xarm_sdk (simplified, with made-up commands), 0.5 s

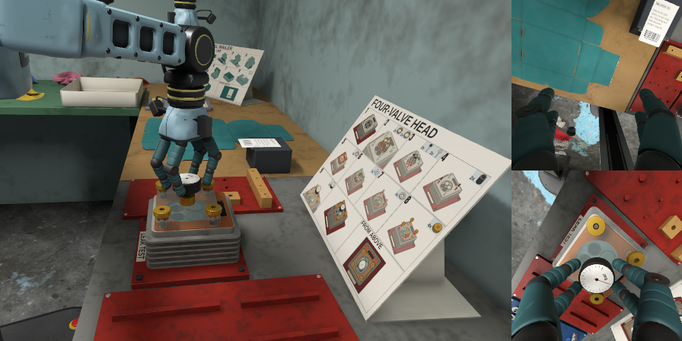R 348 -371 943, 0 0 -100, 92 38 0, 42, tips 19 -29 132, 19 29 131, -19 30 131, -19 -30 131. L 518 134 1090, 0 0 -100, 0 -100 0, 112, tips 19 66 131, 19 -66 131, -19 -66 131, -19 66 131. Base. Camera 155 -934 1213, 47 80 -38, 87 -48 7
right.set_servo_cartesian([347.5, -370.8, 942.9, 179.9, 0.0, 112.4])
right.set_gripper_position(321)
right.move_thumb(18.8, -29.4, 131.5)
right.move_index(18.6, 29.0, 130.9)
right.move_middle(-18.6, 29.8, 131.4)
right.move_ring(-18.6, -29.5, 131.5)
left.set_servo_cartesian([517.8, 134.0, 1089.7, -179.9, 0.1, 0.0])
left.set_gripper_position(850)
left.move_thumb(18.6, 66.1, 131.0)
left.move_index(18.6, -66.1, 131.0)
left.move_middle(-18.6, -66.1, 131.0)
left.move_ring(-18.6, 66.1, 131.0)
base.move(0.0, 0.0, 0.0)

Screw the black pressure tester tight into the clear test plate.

right.set_servo_cartesian([346.9, -370.7, 943.4, 180.1, -0.1, 55.9])
right.set_gripper_position(142)
right.move_thumb(18.8, -18.0, 129.7)
right.move_index(18.6, 15.7, 128.5)
right.move_middle(-18.6, 15.3, 128.7)
right.move_ring(-18.6, -15.2, 128.6)
